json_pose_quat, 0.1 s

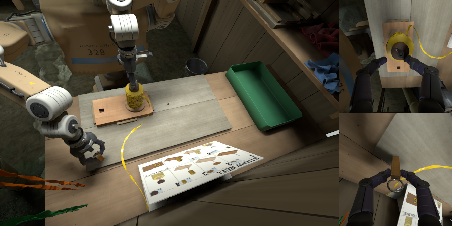R 540 -192 892, 20 13 -97, -53 85 0, 13, tips 0 -15 146, 0 15 146. L 324 26 1031, 0 1 -100, 99 -10 0, 40, tips 0 30 146, 0 -27 146. Base. Camera 743 -82 1558, -36 33 -87, 42 89 16
{"right": {"position": [0.540, -0.192, 0.892], "rotation": [0.116, -0.276, 0.953, 0.034], "gripper": 0.013, "thumb": [0.000, -0.015, 0.146], "index": [0.000, 0.015, 0.146]}, "left": {"position": [0.324, 0.026, 1.031], "rotation": [0.003, -0.742, -0.671, -0.001], "gripper": 0.040, "thumb": [0.000, 0.030, 0.146], "index": [0.000, -0.027, 0.146]}, "base": [0.000, 0.000, 0.000]}

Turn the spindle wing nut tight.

{"right": {"position": [0.539, -0.192, 0.892], "gripper": 0.001, "thumb": [0.000, 0.007, 0.135], "index": [0.000, -0.017, 0.129]}, "left": {"position": [0.308, 0.018, 1.031], "rotation": [0.002, -0.742, -0.670, 0.000], "index": [0.000, -0.027, 0.147]}}
